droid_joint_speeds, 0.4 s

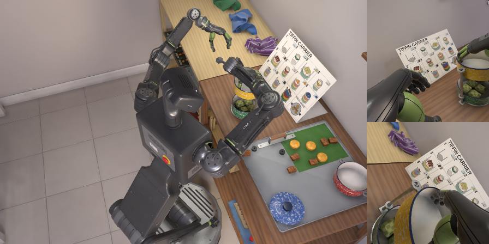R joints 112 4 -103 86 73 -82 80, 530 43 1008, 2 -16 -99, 100 0 2, 96, tips 13 -9 122, 21 116 118, 4 112 120, -12 117 116, -27 114 95. L joints 75 41 -33 58 97 -90 -19, 587 279 1069, -14 -44 -89, -77 62 -18, 60, tips 15 -9 125, 21 -85 125, 4 -84 125, -12 -85 122, -27 -87 109. Torso joints 368. Base. Camera -470 -662 2286, 38 47 -80, 74 -67 -4

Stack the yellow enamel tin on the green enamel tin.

[-0.01, 0.00, 0.00, 0.00, 0.00, 0.00, 0.00, 0.00, 0.000, 0.000, 0.000, 0.000, 0.000, 0.000, 0.000, 0.000, 0.000, 0.000, 0.000, 0.000, 0.000, 0.000, 0.000, 0.00, 0.00, 0.00, 0.00, 0.00, 0.00, 0.00, 0.37, 0.000, 0.000, 0.000, 0.000, 0.000, 0.000, 0.000, 0.000, 0.000, 0.000, 0.000, 0.000, 0.000, 0.000, 0.000, 0.001, 0.000, 0.000, 0.000]
